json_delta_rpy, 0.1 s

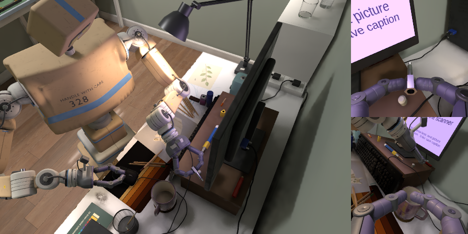R 449 -101 212, 49 83 -26, 85 -40 33, 4, tips 0 -12 143, 0 8 142. L 612 107 200, 88 0 -48, -9 -98 -16, 12, tips 0 16 129, 0 -13 130. Base. Camera 863 -177 1020, -47 38 -79, 65 76 -3

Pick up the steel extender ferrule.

{"right": {"grip": 0.17}, "left": {"position": {"x": -9.4, "y": -7.6, "z": 1.7}, "rotation": {"roll": 0.9, "pitch": -2.2, "yaw": -5.4}, "grip": 0.00, "index": {"index_x": 0.0, "index_y": 1.0, "index_z": 0.0}}}
